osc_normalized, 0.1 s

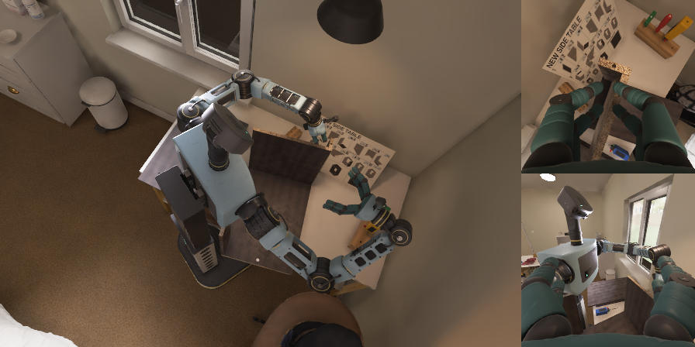R 315 -301 1479, -28 96 0, 96 28 -1, 112, tips 18 -73 127, 19 73 127, -19 73 127, -19 -73 127. L 531 -36 1210, 35 -21 -91, -50 -86 0, 12, tips 18 14 132, 19 -14 131, -19 -14 131, -19 14 131. Base. Camera -177 -432 2448, 29 29 -91, 82 -57 8

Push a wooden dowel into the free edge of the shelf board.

[0.000, 0.000, 0.000, 0.000, 0.000, 0.000, -1.00, 0.000, 0.000, 0.000, 0.000, 0.000, 0.000, 0.000, 0.000, 0.000, 0.000, 0.000, 0.000, -0.001, 0.000, -0.011, 0.000, 0.000, 0.000, 0.79, 0.000, 0.000, 0.000, 0.000, 0.000, 0.000, 0.000, 0.000, 0.000, 0.000, 0.000, 0.000, 0.000, 0.000, 0.000]
